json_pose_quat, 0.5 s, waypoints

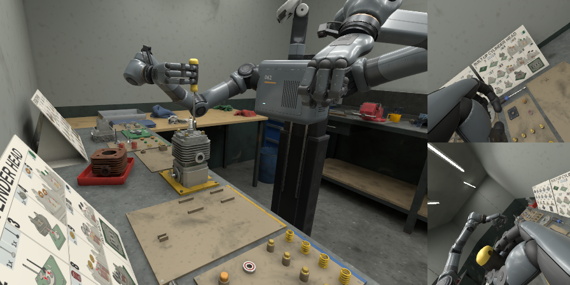R 521 -75 373, -85 52 -1, 52 85 2, 25, tips 17 24 123, 25 66 124, 6 66 124, -14 64 121. L 539 375 318, 0 0 -100, -100 0 0, 6, tips 17 -30 108, 25 -62 109, 6 -44 75, -13 -40 66. Base. Camera 977 583 379, -62 -73 -29, -77 64 4
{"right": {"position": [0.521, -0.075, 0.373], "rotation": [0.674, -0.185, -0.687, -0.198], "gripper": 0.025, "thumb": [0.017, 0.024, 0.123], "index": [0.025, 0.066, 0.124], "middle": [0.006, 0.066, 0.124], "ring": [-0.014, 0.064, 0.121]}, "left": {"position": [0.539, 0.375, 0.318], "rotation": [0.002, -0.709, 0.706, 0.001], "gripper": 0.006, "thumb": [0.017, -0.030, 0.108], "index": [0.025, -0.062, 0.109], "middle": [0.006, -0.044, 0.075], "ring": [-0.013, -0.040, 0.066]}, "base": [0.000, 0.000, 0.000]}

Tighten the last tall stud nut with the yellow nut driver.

{"right": {"position": [0.519, -0.078, 0.372], "rotation": [0.642, -0.272, -0.655, -0.292], "gripper": 0.010, "thumb": [0.022, 0.068, 0.103], "index": [0.023, 0.039, 0.113], "middle": [0.006, 0.052, 0.118], "ring": [-0.015, 0.059, 0.120]}, "left": {"thumb": [0.017, -0.031, 0.108], "middle": [0.006, -0.043, 0.074]}}
